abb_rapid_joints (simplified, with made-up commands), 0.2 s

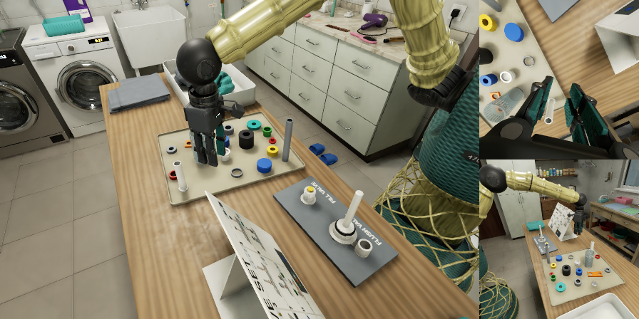R joints 142 9 -9 73 -2 -68 48, 866 -406 186, 0 0 -100, 87 50 0, 33. Torso joints 457. Camera 1102 39 612, -43 -60 -67, -79 61 -3
MoveAbsJ [141.6,9.2,-8.8,72.7,-1.7,-68.0,48.1], v10, fine, tool0;
g_MoveTo 32.9;
Set_torso [456.8];

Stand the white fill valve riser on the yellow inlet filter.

MoveAbsJ [137.2,11.8,-9.4,65.7,-2.2,-69.8,45.9], v300, fine, tool0;
